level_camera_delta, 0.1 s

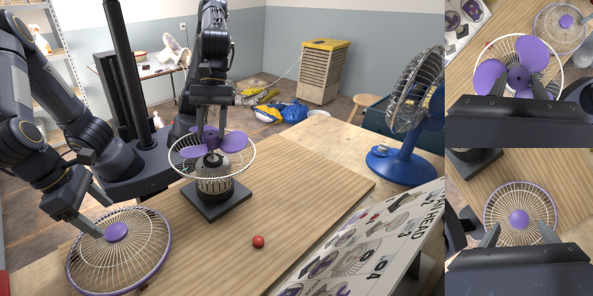R -283 419 364, 37 93 6, 16 0 -99, 76. L -43 327 552, -8 88 -46, -96 4 26, 47. Base. Camera 565, -2 56 83, 100 4 0

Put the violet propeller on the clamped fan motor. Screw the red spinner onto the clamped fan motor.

R500500500 L500507501500500500490 B500500500
